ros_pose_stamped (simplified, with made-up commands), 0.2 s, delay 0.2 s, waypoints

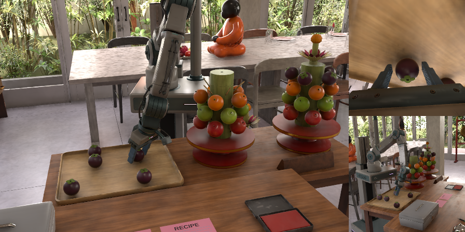R 465 -47 27, -21 -36 -91, 87 -50 0, 64. Base. Camera 1507 182 590, -93 -8 -37, -8 100 -2
pose: {position: {x: 0.4650, y: -0.0465, z: 0.0275}, orientation: {x: 0.847, y: 0.488, z: -0.183, w: 0.105}}
gripper: {position: 0.0638}
base: {forward: 0.0000, left: 0.0000, turn_left: 0.000}

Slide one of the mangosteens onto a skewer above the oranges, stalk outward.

pose: {position: {x: 0.4645, y: -0.0470, z: 0.0273}, orientation: {x: 0.845, y: 0.492, z: -0.178, w: 0.106}}
gripper: {position: 0.0418}
base: {forward: 0.0001, left: 0.0000, turn_left: 0.000}
